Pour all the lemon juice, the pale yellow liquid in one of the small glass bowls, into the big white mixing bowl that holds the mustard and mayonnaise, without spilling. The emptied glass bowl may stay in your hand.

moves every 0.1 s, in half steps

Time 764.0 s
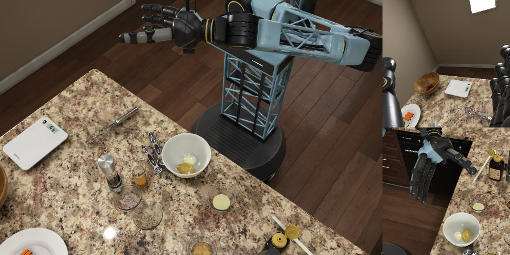C554 R459659452402507520521537590152t500408676i530590678m500590678r470590678e628700469

hold
R506506494501500499500t500503500i500497500m500497500r500497500
R517514486503498497500t500507500i500493500m500493500r500493500
R531526472503496494500t500510500i500490500m500490500r500490500
R541538462506494492500t500510499i500490499m500490499r500490499
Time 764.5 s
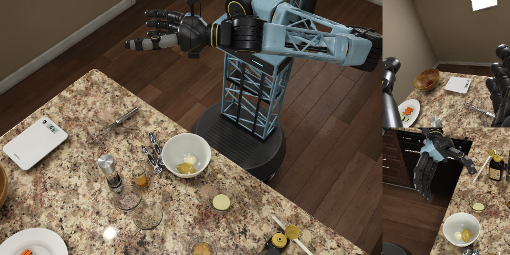C554 R463663448402509518520535591142t500416677i530581679m500581679r470581679e630702470

R549552455507492490500t500509499i500490499m500490499r500490499
R554564450510492487500t500508500i500496500m500496500r500496500
R559572448509492486500t500507500i500496500m500496500r500496500
R557576450509490486500t500499500
R554578453509490486500t500503502i500493501m500493501r500493501e536506537
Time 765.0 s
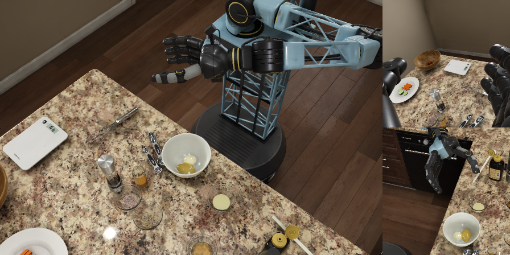C554 R477680436402518512516526595125t500424676i530573678m500573678r470573678e640707478

R553580454510490485500t500498499i500498500m500498500r500498500e531500534
R550582454510492485500t500503499i500499500m500499500r500499500e527500530
R550584454509492486500t500504500i500498500m500499500r500499500
R550584454509490486500t500512502i500494501m500494501r500494501
R549584455510490485500t500501500i500501500m500500499r500500499
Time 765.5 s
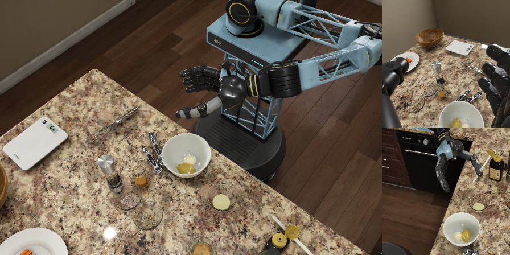C554 R490702424404528506511516598114t500431677i530567679m500568679r470568679e646710486

R546586458510490485500i500502499m500501499r500501499
R546586458509490486500i500503499m500503499r500503499
R546586458509490486500
R546586458510490485500
R543588461510490485500
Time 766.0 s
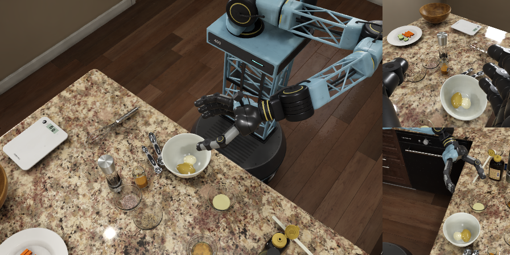C554 R502724413408538502504506600119t500427676i530570678m500570678r470570678e650712490

R543590461509490486500
R543590461509492486500
R543590461510492485500
R543590461510490485500
R543590461507490485500
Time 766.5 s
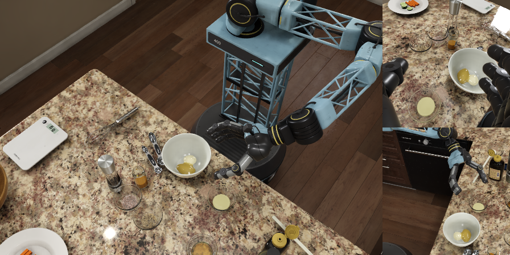C554 R512746404412547499498498600119t500427676i530570678m500570678r470570678e651714491

R541590462507490485500
R539592462510490485500
R536586468509490486500
R531574472507492487500
R526558478504494490500
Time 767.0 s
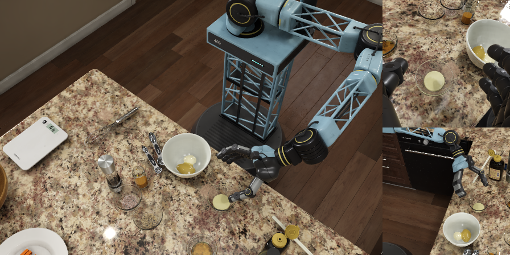C554 R523769394418558496489491599119t500427676i530570678m500570678r470570678e649715489

R517544483504494493500
R510526490503496494500
R504510496
hold
hold
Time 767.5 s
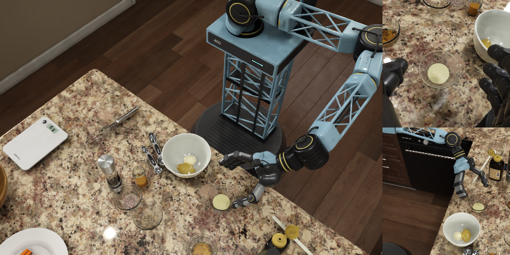C554 R525774392420560496487490599119t500427676i530570678m500570678r470570678e648715487

hold
hold
R489512497
R476524493
R468542490
R468552490
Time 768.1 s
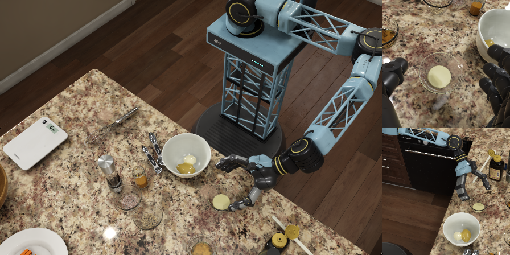C554 R521779391420560496487490599119t500427676i530570678m500570678r470570678e646717484

R475562494
R480564497
R489560500
R494548500
R496536501
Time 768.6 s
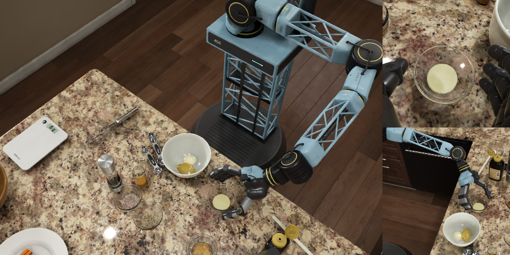C554 R517794390420560496487490599119t500427676i530570678m500570678r470570678e643726481

R496524501
R499512501
hold
R500500500
hold
Rt500504499i500498500m500497500r500497500
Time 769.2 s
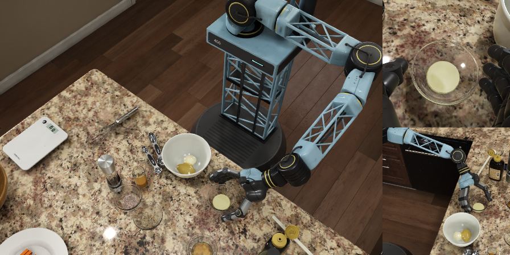C554 R516797390420560496487490599119t500427676i530570678m500570678r470570678e643728480

Rt500507499i500494500m500494500r500494500
Rt500510500i500491500m500491500r500491500
Rt500510500i500489500m500489500r500489500
Ri500489500m500489500r500489500
Rt500506500i500489500m500488500r500488500
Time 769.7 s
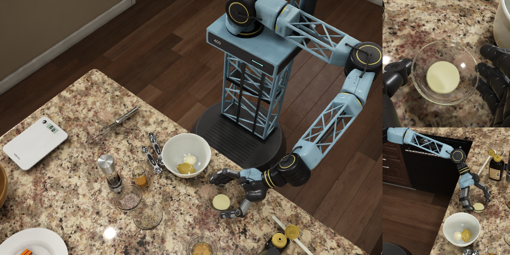C554 R516797390420560496487490599094t500439676i530557678m500557678r470556678e643728480

Rt500505500i500489500m500499500r500494500
Rt500507500i500495500r500495500
Rt500497500i500500501m500499500r500499500
Rt500501500i500499500m500493500r500497500
Rt500505500i500496500m500489500r500495500
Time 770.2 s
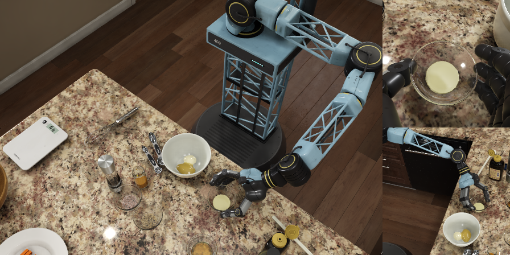C554 R516797390420560496487490599091t500440676i530550678m500555678r470550678e643728480

Rt500512500i500493499r500493500
hold
Rt500515500i500493500m500487500r500493500
Rt500514499m500485499r500493499
Ri500495500m500484499r500492499
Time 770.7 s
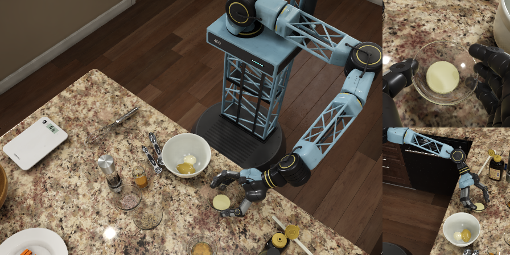C554 R516797390420560496487490599088t500444676i530541678m500555678r470546678e643728480

hold
R499498501
R499488501
R499474501
R499456504
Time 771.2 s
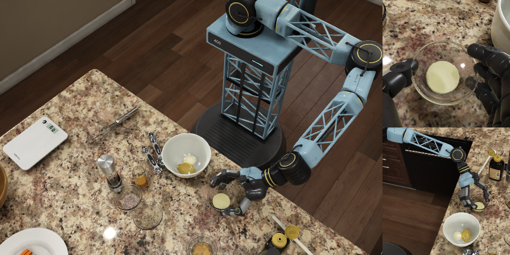C554 R516794390420560495487490599088t500444676i530539678m500555678r470546678e643726480

R497442508500502500500
R493430515500508500500
R490424524500512500500
R481422538500514500500
R474426556500516500500
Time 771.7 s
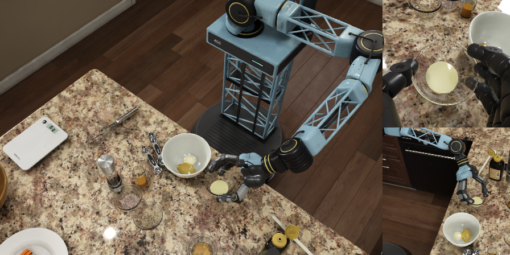C554 R513776396420560502494490599088t500444676i530539678m500555678r470546678e643716481

R467440572500518500500
R462458579501518501500
R464476577501516501500
R468488570501514501500
R474496559500512500500e503506503
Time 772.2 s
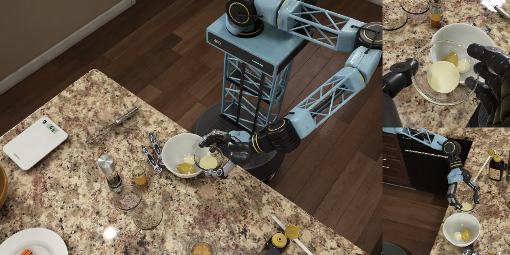C554 R505768415421560512508490599088t500444676i530539678m500555678r470546678e644709483

R478500549500510500500e500506500
R483504537501508501500
R487502527501506501500
R493502515
hold
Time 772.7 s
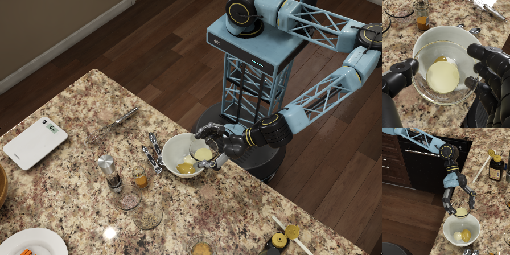C554 R502769423422560516513490599088t500444676i530539678m500555678r470546678e645710484

hold
hold
R500498500496500493500
R497496500493500484500
R496494501490500476500
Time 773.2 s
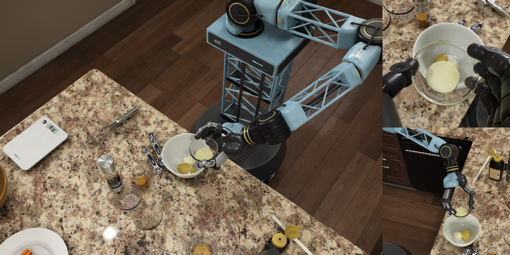C554 R501769423426566515512492599088t500444676i530539678m500555678r470546678e643705483

R496494501489500472500
R496494501485500467500
R491494503483500466500
R490494501483500463500
R490494504483500463500
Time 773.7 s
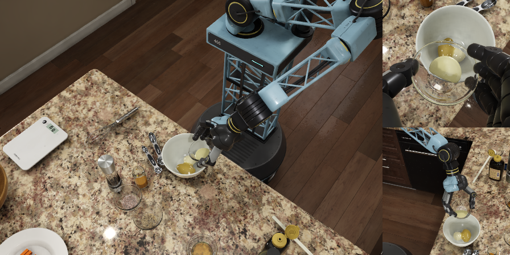C554 R501768423445583506511500599088t500444676i530539678m500555678r470546678e630676480

R489494503483500463500t500512500r500493500
R487496504483500463500
R486498505483500463500
R486502508483500463500
R486502508483500463500e385416500
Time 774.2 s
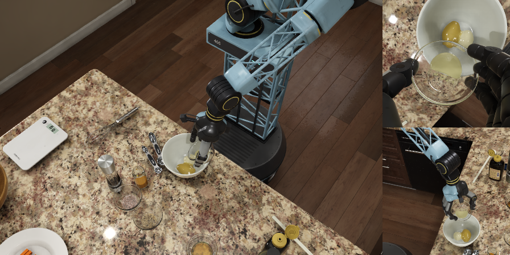C554 R498769424477597492513511598088t500444676i530539678m500555678r470545678e605648480

R484502507483500463500
R486502505485500464500
R486500505486500469500
R487496507488500473500
R489492506489500474500
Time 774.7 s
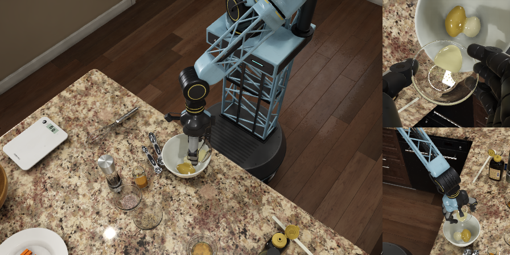C554 R495769424504598480518519597088t500444676i530539678m500555678r470545678e579634480

R489492506489500477500
R489494506490498479500
R489496506490498479500
R489496506490500479500
R489496506492500480500
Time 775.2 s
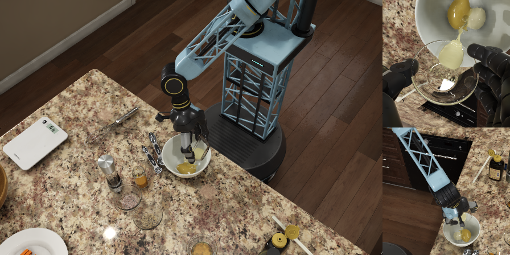C554 R493768425522594472521523595088t500444676i530539678m500555678r470545678e563631480

R489496506492500480500e449506488
R489498506490500479500
R489500506490500479500
R487496507490500479500
R487494507490500476500
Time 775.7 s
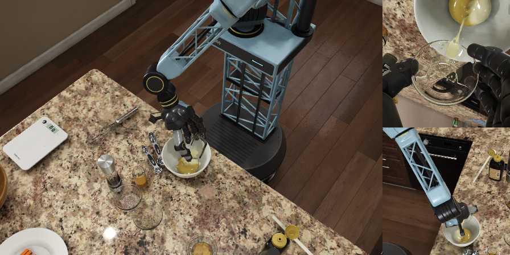C554 R491767426536587466525526593088t500444676i530539678m500555678r470545678e550632478

R486494505489500474500
R484496507489500474500
R486496508489500474500
R487496507489500474500e441524485
R487496507489498477500
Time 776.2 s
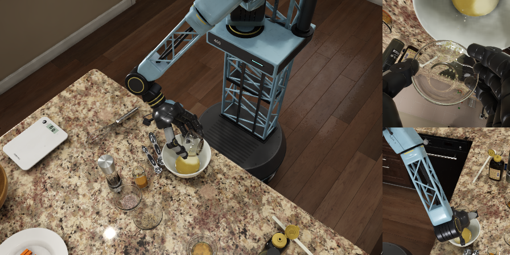C554 R488765428555572458532529590088t500444676i530539678m500555678r470545678e534636475

R489498506490498481500
R494498503494500489500
hold
R501500501
hold
